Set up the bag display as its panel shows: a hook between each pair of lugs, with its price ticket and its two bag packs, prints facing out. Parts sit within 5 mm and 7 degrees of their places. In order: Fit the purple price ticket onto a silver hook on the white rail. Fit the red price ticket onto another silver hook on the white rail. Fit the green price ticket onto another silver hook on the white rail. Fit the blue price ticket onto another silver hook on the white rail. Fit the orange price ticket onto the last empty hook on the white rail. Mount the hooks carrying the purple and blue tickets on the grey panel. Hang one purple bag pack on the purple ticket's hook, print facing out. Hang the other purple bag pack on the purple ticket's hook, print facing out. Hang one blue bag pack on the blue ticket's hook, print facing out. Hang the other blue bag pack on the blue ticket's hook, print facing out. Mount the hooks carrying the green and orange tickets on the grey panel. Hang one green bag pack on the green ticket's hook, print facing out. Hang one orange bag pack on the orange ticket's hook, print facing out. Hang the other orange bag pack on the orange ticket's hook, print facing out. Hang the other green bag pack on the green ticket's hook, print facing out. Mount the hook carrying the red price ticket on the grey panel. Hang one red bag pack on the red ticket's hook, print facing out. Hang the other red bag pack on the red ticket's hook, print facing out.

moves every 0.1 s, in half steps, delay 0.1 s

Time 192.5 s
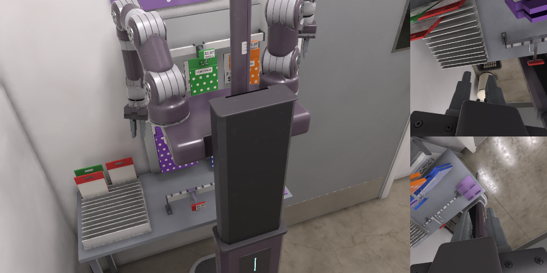C538 R578641556500600500598500481025e555538509 L412706519489597476597505477025e426583520

L402562507499558504500
L402560507499558504500
L400560508500558506500
L401560511500558506500
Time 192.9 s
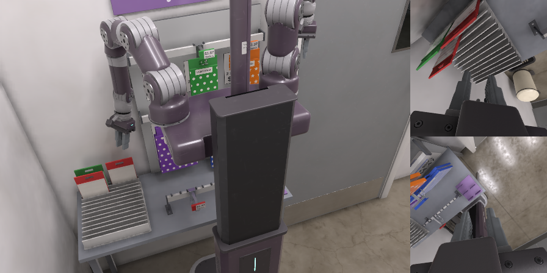C538 R578641556500600500598500481025e555538509 L392720521480596482579505440025e415597518

L401560511500560506500
L403556511502558507500
L409554511504554507500
L418548509504548507500
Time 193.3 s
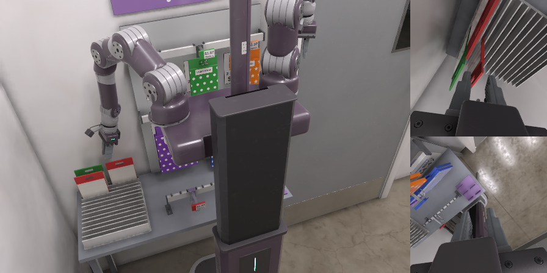C538 R578641556500600500598500481025e555538509 L375731523473596491552507415025e408608514

L440534507502536507500
L461520505503524505500
L482508505
L495500503501504502500
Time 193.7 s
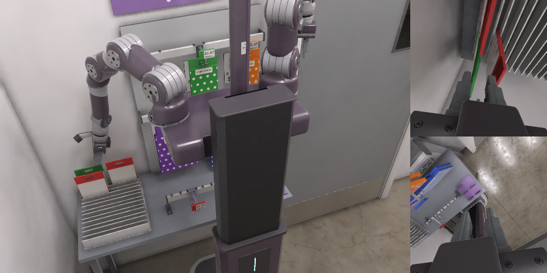C538 R578641556500600500598500481025e555538509 L363738524470595499531509405025e402618509

hold
hold
hold
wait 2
L502498499
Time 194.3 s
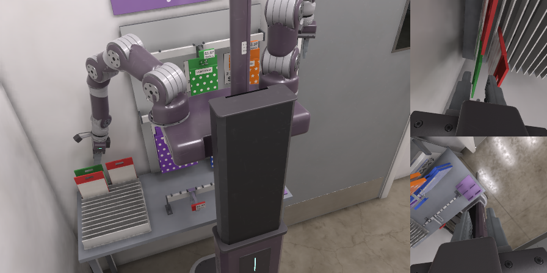C538 R578641556500600500598500481025e555538509 L363738524469595499531510405025e402619509

hold
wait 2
L502510501
L501522502
L499534502
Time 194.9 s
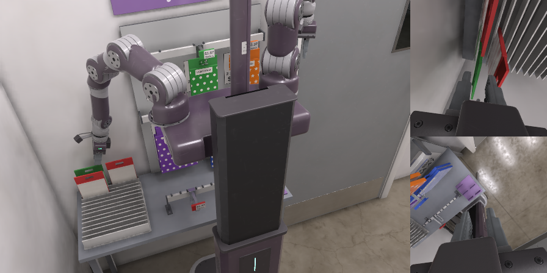C538 R578641556500600500598500481025e555538509 L363740525469595499531510405025e403619509

L499540504
L499538502
L501528502500502500475
L500514500
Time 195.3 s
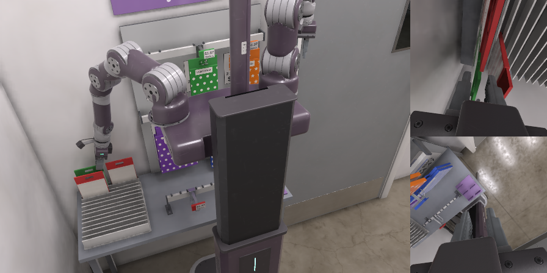C538 R578641556500600500598500481025e555538509 L363748525469595499531509405025e402627510

hold
hold
L501498498
L501486498
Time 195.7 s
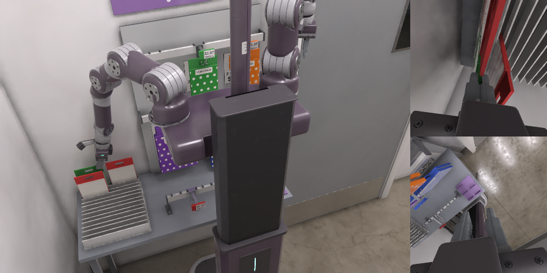C538 R578641556500600500598500481025e555538509 L363749526469595500530509405004e402629510

L501470496
L504442495
L505420491499498502500
L503400490499494502500
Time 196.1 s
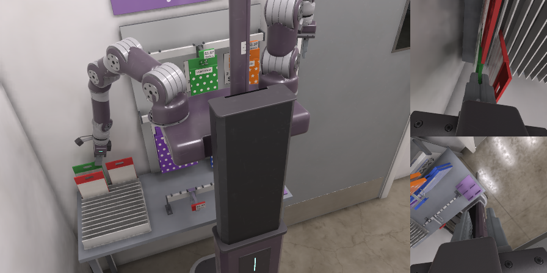C538 R578641556500600500598500481025e555538509 L363738525468595499530510405004e403619509

L502392492501488502500
L502388494501478504500
L503386497500468506500
L509384498502458509500
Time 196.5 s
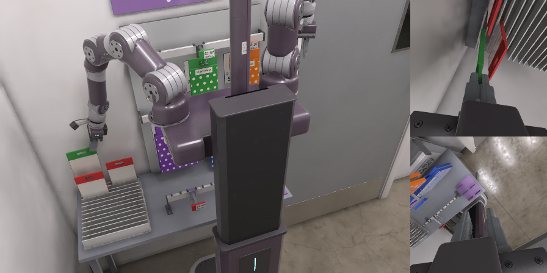C538 R578641556500600500598500481025e555538509 L363715524465594496543512411004e406598509

L515384498502446509500
L530390496500438506500
L547396495501432502500
L565408492502430499500
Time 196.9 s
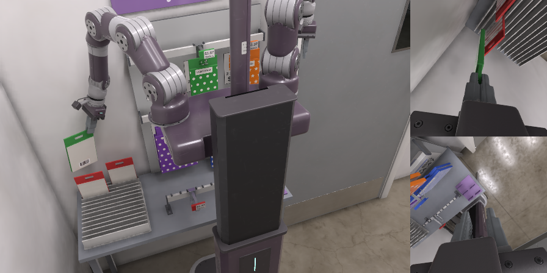C538 R578641556500600500598500481025e555538509 L367695524464592484572516432004e411583511

L578420490503428497500
L591428489504428495500
L599434489506430493500
L605442489509430492500
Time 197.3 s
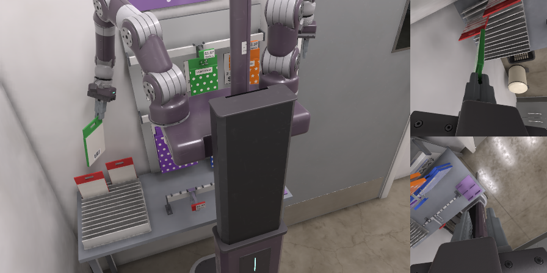C538 R578641556500600500598500481025e555538509 L387677522480593471597516482004e424566509

L609444490509428492500
L610448495508428494500
Re500502500 L613452500508428494500e546452478
Re504496507 L613454504507430496500
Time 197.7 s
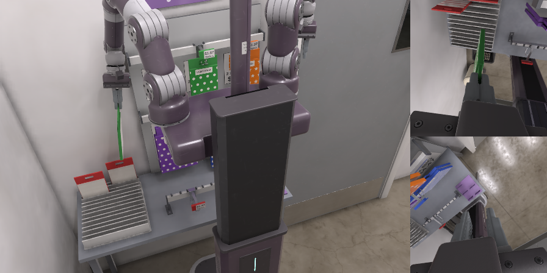C538 R578641556500600500598500481025e555538509 L406667521495595470596513527004e432558505

L613454506507430496500
L614456510506430495500
L614458515504430495500
L611458520504430495500
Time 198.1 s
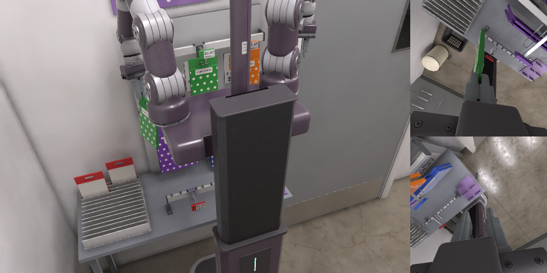C538 R578641556500600500598500481025e555538509 L430658522510597476571510570004e442549499

L610458524504430495500
L611458526504430493500
L611460528504430493500
L609460532507432492500
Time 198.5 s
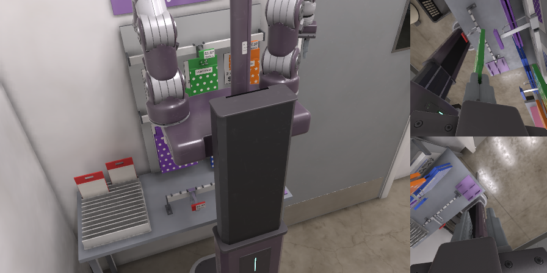C538 R578641556500600500598500481025e555538509 L455649528523597488523506597004e454542489

L606460535507432492500
Re500502500 L598464537507436490500e525482470
L586468534507444492500
L564476525506458493500
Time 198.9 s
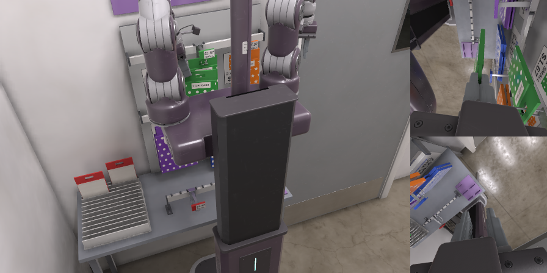C538 R579641556500600500598500481025e555538509 L476642535528596504478502598004e460539482

L539482516506474495500
L519490508503486497500
hold
hold
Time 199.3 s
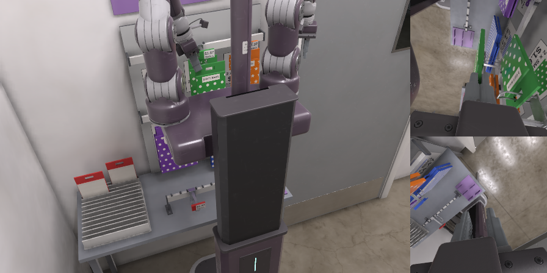C538 R579641556500600500598500481025e555538509 L481640537529595510466500594004e461539480

hold
hold
hold
L498500499
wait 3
L493500508
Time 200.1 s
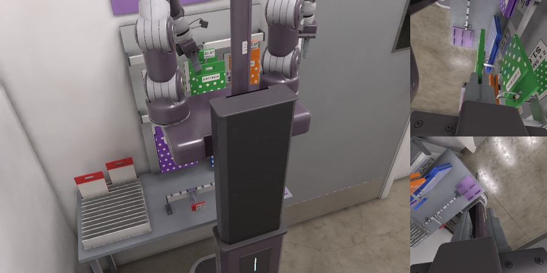C538 R578641556500600500598500481025e555538509 L481640538529595510466500594004e461539480

L490500520
L486502533502500499500
L483502543
L480504546502500501500
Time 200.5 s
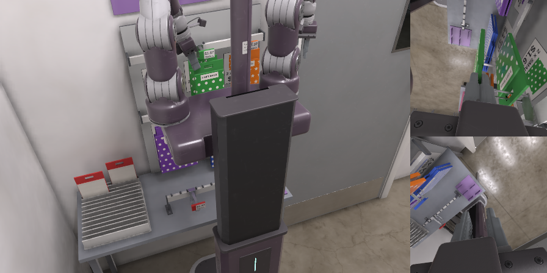C538 R578641556500600500598500481025e555538509 L479641543530595511466500594004e461539484

L483504545
L484506539
L486506533
L491508522
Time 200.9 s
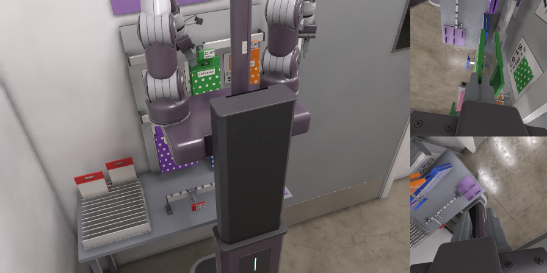C538 R578641556500600500598500481025e555538509 L476642553529595511466500594004e459542494

L495508509
L498506499
hold
hold
